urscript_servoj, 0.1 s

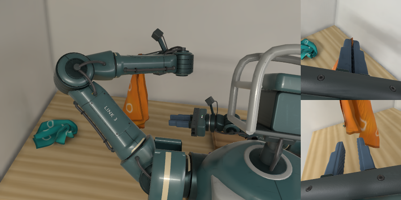R joints 66 20 -79 107 -120 19 9, 410 179 1021, 16 97 -18, 99 -16 1, 22. L joints 154 49 -123 127 64 -100 100, 451 313 1240, 73 59 -34, 63 -78 1, 2. Torso joints 361. Base. Camera -428 264 1675, 82 0 -57, 6 -99 8
servoj([1.1545, 0.3472, -1.3768, 1.8726, -2.0954, 0.3379, 0.1537]) # right
rq_move(203) # right
servoj([2.6914, 0.8587, -2.1485, 2.2198, 1.1136, -1.7476, 1.7429]) # left
rq_move(251) # left
set_torso([0.361])
set_base([0.000, 0.000, 0.0000])

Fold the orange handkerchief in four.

servoj([1.3068, 0.3450, -1.5225, 1.7955, -1.6687, 0.2087, -0.1621]) # right
servoj([2.6751, 0.9613, -2.0991, 2.2714, 1.0581, -1.6876, 1.6433]) # left
rq_move(255) # left
